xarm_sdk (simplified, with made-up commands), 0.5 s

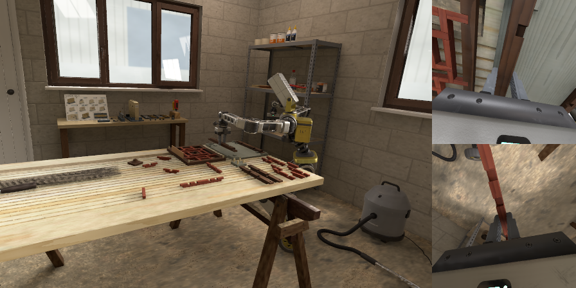R 180 -440 863, 0 0 -100, 97 24 0, 13. L 499 234 819, 0 -1 -100, -70 -71 0, 28. Base. Camera 84 2101 1312, 23 -94 -25, -97 -25 6
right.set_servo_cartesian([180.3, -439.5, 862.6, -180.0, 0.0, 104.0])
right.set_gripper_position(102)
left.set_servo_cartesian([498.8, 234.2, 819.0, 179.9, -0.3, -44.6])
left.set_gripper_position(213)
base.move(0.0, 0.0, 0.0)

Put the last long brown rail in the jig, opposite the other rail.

right.set_servo_cartesian([180.1, -439.7, 861.8, -180.0, 0.1, 104.0])
right.set_gripper_position(0)
left.set_servo_cartesian([498.6, 234.1, 814.6, 179.9, -0.4, -44.6])
left.set_gripper_position(0)
base.move(0.1, 0.0, 0.0)
